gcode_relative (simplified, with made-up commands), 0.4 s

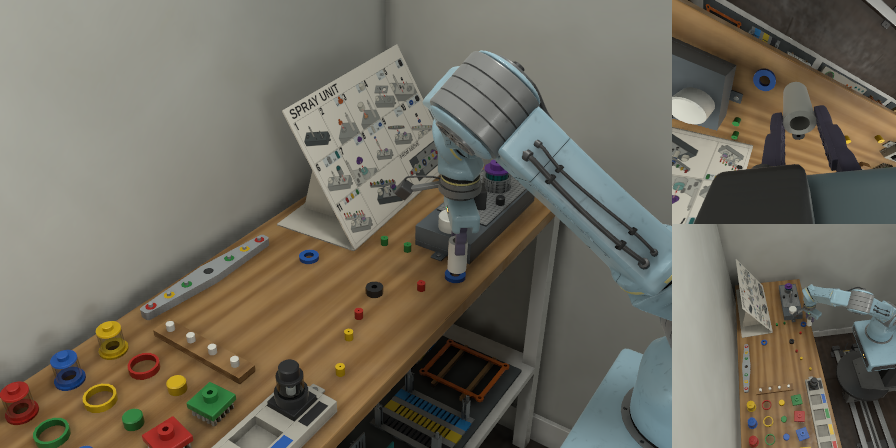R 484 -112 111, 1 0 -100, -62 79 -1, 31. Base. Camera -19 835 807, 53 -66 -53, -79 -61 -4

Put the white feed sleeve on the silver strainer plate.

G91 G1 X25.8 Y-60.1 Z44.8 A-0.2 B-0.5 C14.3 S28.0
